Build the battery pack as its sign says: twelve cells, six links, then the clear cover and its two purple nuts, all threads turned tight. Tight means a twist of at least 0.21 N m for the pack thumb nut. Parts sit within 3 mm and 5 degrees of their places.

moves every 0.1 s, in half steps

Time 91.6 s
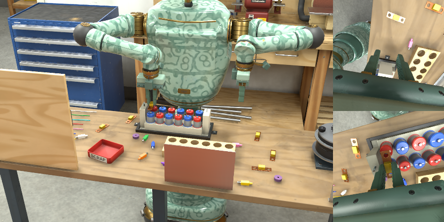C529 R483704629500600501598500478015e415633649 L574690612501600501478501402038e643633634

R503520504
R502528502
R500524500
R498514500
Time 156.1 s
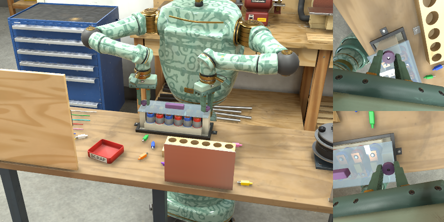C529 R474705631500600500403500524025e417646675 L540704616501600500417500444027e608644594

R500500502502618500500 L500502500500618500500
R500500502500618500500 L500502500500618500500
R500500502500620500500 L500502500500618500500e503534504
R500500502500620500500 L500502500500616500500
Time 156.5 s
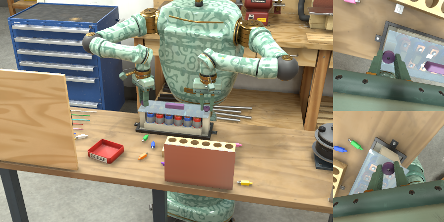C529 R474705631500600501457499590025e418652675 L540704616501600500404501528027e609650594

R500500502500618500500 L500502500500616500500
R500500502500618500500 L500502500500618500500
R500500502500620500500 L500502500500618500500
R500500502500594500500 L500502500500618500500
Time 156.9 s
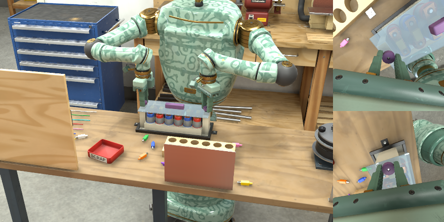C529 R475705631500600501543500590025e419660676 L540704616501600500459500591027e609656595

R500500502500546500500 L500502500500618500500e499538508
L500502500500618500500
L500502502500616500500
L500502502500592500500
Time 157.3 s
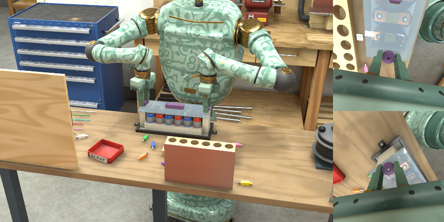C529 R475705631500600501560500580025e419661676 L540705616501600500543500590027e608662597

L500502502500546500500
hold
hold
R498500502500500500510 L500502502500500500510
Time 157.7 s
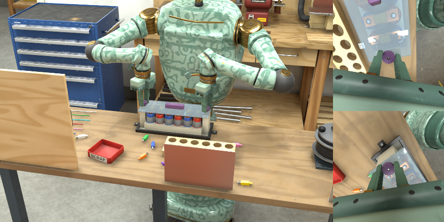C529 R475705631500600501560500580025e419661676 L540705616501600499561500579027e608664597

R498500502500500500508 L500502502500500500506
hold
hold
R502500500500492500500 L500498500500490500500
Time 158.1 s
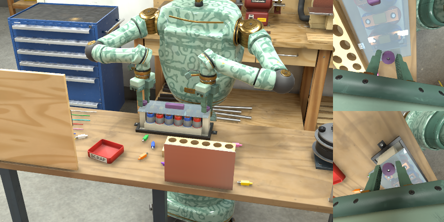C529 R474705631500600501560500580033e419661676 L540705616501600499561500579033e608664597

R502500500500450500500 L500498500500450500500
R500498500500406500500 L500498500500408500500
R500498500500386500500e493472497 L500498500500388500500e503474493
R500498502500382500500 L500498502500384502500
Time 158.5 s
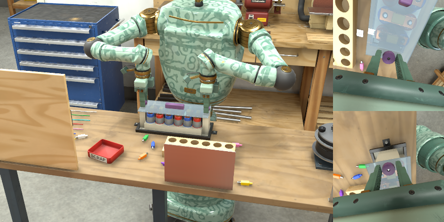C529 R474705631500600501518499598033e418657676 L540705616501600500519500598033e608660596

R500498502500382500500 L500500502500382502500
R500498500500380500500 L500500500500382500500
R502500500500380498500 L500498500500382500500
R502500500500382498500 L500498502500382500500
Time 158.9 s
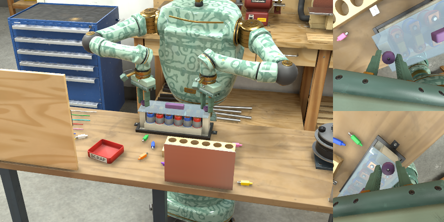C529 R474705631500600501427499569033e417650675 L540705616500600500429500571033e609653595

R500498502500382500500 L500500502500384500500
R500498502500380500500 L500500502500384500500e497478496
R500498502500380500500 L500498500500382500500
R500498500500382500500 L500498500500382500500
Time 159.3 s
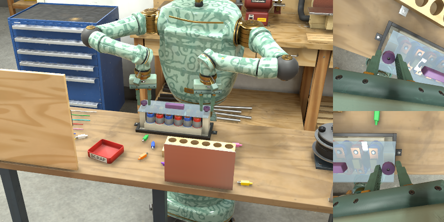C529 R474705631500600501401500488033e417643675 L540705616500600500400500492033e609648594

R502498500500382498500 L500498500500382500500
R502498500500380498500 L500500502500384500500
R500498500500380500500 L500500502500384500500
R500500502500382500500 L500498500500382500500
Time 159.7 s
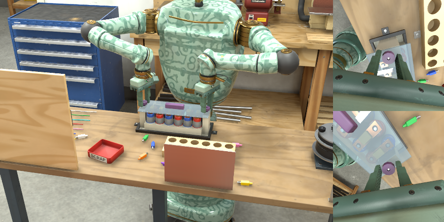C529 R474705631500600501447501415033e418637674 L540705616500600500442500418033e608642594

R500500502500382500500 L502498500500382500500e498480500
R500498500500380500500 L500498502500384500500
R500498500500382500500 L500500502500384500500
R500500502500382500500 L500500500500382500500
